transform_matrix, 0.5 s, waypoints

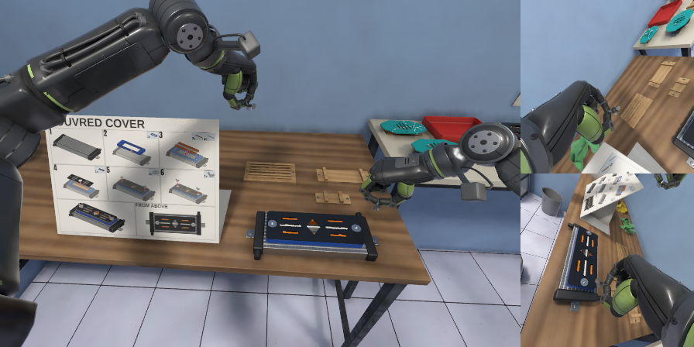R 543 -121 120, 5 8 -100, 16 98 9, 0, tips 18 38 106, 20 51 108, 6 45 63, -10 43 56, -22 42 51. L 582 197 296, 16 -2 -99, -96 24 -16, 0, tips 18 -38 106, 20 -51 108, 6 -45 63, -10 -42 56, -22 -42 51. Base. Camera 105 21 527, 73 22 -64, 28 -96 0
right matrix: -0.986 0.160 0.053 0.543 0.164 0.983 0.084 -0.121 -0.039 0.091 -0.995 0.120; gripper: 0.000; thumb: 0.018 0.038 0.106; index: 0.020 0.051 0.108; middle: 0.006 0.045 0.063; ring: -0.010 0.043 0.056; little: -0.022 0.042 0.051
left matrix: -0.239 -0.957 0.162 0.582 -0.971 0.240 -0.018 0.197 -0.022 -0.161 -0.987 0.296; gripper: 0.000; thumb: 0.018 -0.038 0.106; index: 0.020 -0.051 0.108; middle: 0.006 -0.045 0.063; ring: -0.010 -0.042 0.056; little: -0.022 -0.042 0.051
base: 0.000 0.000 0.000

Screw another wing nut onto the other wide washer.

right matrix: -0.986 0.160 0.053 0.542 0.164 0.983 0.083 -0.119 -0.039 0.090 -0.995 0.120; thumb: 0.021 0.055 0.095; index: 0.023 0.034 0.095; ring: -0.010 0.043 0.055
left matrix: -0.239 -0.958 0.161 0.582 -0.971 0.239 -0.019 0.199 -0.021 -0.161 -0.987 0.296; thumb: 0.021 -0.055 0.096; index: 0.024 -0.035 0.095; ring: -0.011 -0.043 0.056; little: -0.021 -0.041 0.052
base: 0.004 -0.026 0.024
